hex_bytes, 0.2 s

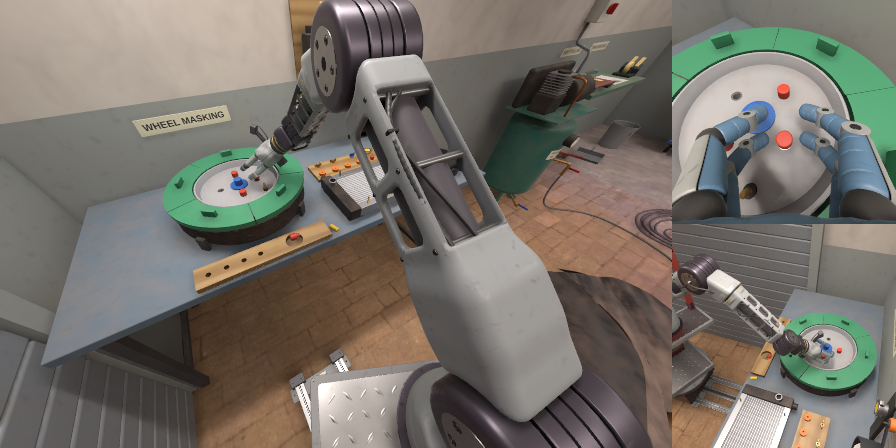R -288 422 673, -75 64 20, 27 1 96, 34, tips 18 -25 147, 18 25 147, -18 27 146, -18 -27 147. Base. Camera 551, 0 72 69, 100 0 0

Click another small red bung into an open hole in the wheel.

8477F97DB80777780BBB9800800800800800800800800800800800800800800800
